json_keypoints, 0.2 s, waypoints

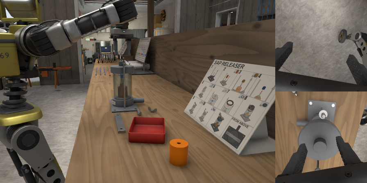R 450 -165 296, -1 0 -100, -96 27 1, 60. L 160 554 252, 0 0 -100, 0 -100 0, 110. Base. Camera -244 -986 342, 68 70 -23, 71 -70 -1
{"right": {"points": [451.0, -164.8, 415.6, 488.4, -175.7, 295.3, 411.9, -153.8, 295.8]}, "left": {"points": [160.2, 553.5, 371.8, 160.3, 488.7, 251.7, 160.2, 618.7, 251.9]}, "base": [0.0, 0.0, 0.000]}

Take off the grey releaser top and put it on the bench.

{"right": {"points": [464.0, -142.7, 395.6, 503.2, -152.6, 275.8, 426.1, -132.8, 275.4]}, "left": {"points": [160.1, 553.3, 371.8, 160.2, 488.4, 251.7, 160.1, 618.4, 251.8]}, "base": [-0.1, -0.1, 0.000]}
